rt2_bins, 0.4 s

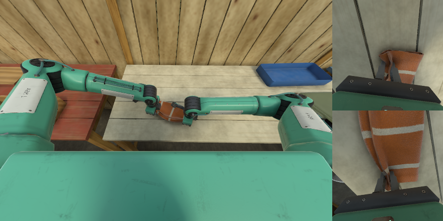R 433 -129 819, 14 -5 -99, 95 -29 15, 14. L 500 71 819, 13 -4 -99, 95 -29 14, 15. Base. Head 0 58. Camera 122 0 1438, 53 0 -85, 0 -100 0

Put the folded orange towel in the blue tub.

0 129 127 128 129 127 127 241 129 127 129 127 128 128 242 128 128 128 128 128
